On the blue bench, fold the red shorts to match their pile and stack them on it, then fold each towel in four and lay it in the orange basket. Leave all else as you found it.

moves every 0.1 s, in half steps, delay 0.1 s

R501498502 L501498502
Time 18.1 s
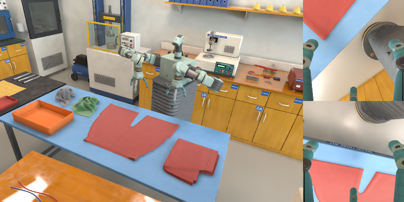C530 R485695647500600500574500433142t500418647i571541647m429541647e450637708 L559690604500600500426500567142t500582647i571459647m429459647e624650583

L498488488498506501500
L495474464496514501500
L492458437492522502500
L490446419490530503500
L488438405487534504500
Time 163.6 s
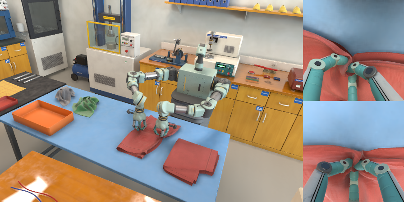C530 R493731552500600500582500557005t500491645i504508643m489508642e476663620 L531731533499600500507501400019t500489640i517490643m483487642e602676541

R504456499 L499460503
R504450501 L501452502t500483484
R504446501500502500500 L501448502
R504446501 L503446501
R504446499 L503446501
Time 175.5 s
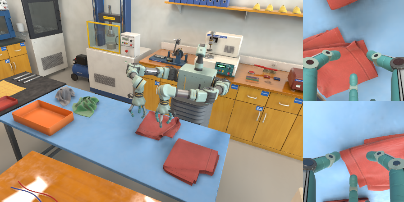C530 R491704556499600500593501538059t500462647i533518647m467519647e476647625 L532704536500600499472500404059t500538647i532481647m468481647e602652543

hold
R504494501
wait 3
R503498501
hold
hold
R508510493500502500500 L498510501500498500500t500499500i499501500m501500500
R513522483500504500500t500501500i499500500m501500500 L492526501500496500500
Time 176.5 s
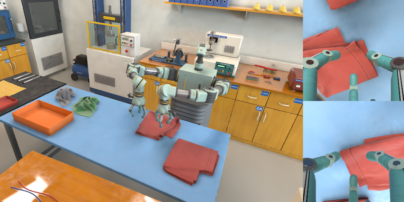C530 R491703556499600500593501538059t500462647i533518647m467519647e476647625 L532704536500600499472500404059t500538647i532481647m468481647e602652543

R517538474500506500500 L485542501500494500500t500493498i492505498m508505498
R520548470500508500500i498499500m501499500 L484552501501492502500t500496500i497502500m503502500
R518556471500508500500i499500500 L484556501501490502500t500491498i489506497m512507497
R519560475500508500500t500501500i498499500m502499500 L484560503501490502500t500499501i500500501m500500501
R517562480500508500500i500500499m501500500 L489562504500490500500
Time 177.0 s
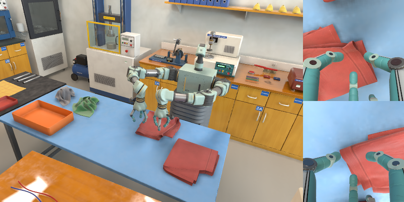C530 R494712551500600500594500534057t500463647i531518647m468518647e478651621 L529712536500600500476500403042t500530646i525486645m476486645e599657543

R516564484 L490564503500492500500t500503501e484554509
R513564489497504499500i501500500 L493562504e484556507
R513562494 L496560506m499499500e487550506
R510558497498502501500 L497554505e490542508
R506552500 L499548504e492536507
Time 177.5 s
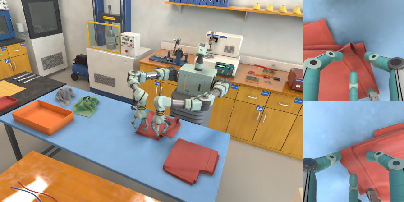C530 R496724548500600500595500531056t500464647i532518647m469518647e479659617 L526725536500600500480500402048t500532647i527484647m472484647e597666544

R504536501 L501534504
R504518501500500500500m499500500
hold
hold
hold
Li501499500
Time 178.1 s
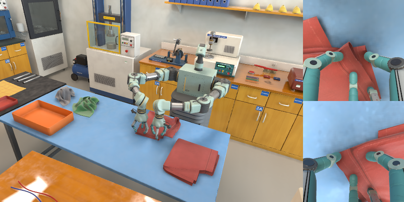C530 R496730548500600500595500530057t500464647i532518647m469518647e479664616 L526730537500600500480500402048t500533647i527484647m472484647e596671545

hold
Lm499500500
R501498502
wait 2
R503500501
L503500501i501500500
R503500501 L503502501
R503500501
hold
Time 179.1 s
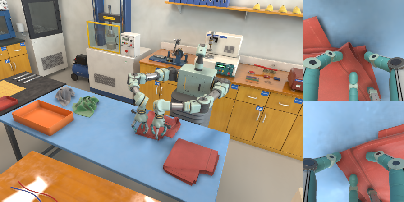C530 R496731548500600500595500530057t500464647i532518647m469518647e479664616 L526731537500600500480500402049t500533647i528484646m472484647e596671545

R503502501 L504502501
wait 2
Li501499501
Ri499500500 L503502501m499500500
R503502501
L503504501
Rm499501500
hold
Lm498499501
